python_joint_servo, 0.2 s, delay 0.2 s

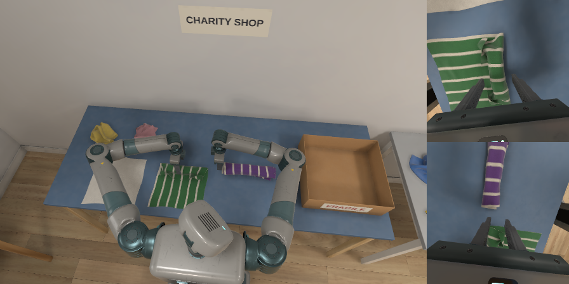R joints 82 19 -83 103 83 -96 -7, 560 -21 958, 0 0 -100, -100 0 0, 40. L joints 86 43 -97 111 83 -82 -20, 560 207 904, 0 0 -100, 100 1 0, 80. Torso joints 731. Base. Camera -100 -79 2245, 53 7 -85, 11 -99 -2
right.servo_j([1.423, 0.338, -1.449, 1.803, 1.442, -1.670, -0.122])
right.gripper.move(0.040)
left.servo_j([1.493, 0.745, -1.693, 1.942, 1.446, -1.426, -0.355])
left.gripper.move(0.080)
torso.move(0.731)
base.move(0.000, 0.000, 0.000)

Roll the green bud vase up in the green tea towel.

left.servo_j([1.440, 0.749, -1.711, 1.921, 1.394, -1.386, -0.369])
left.gripper.move(0.076)
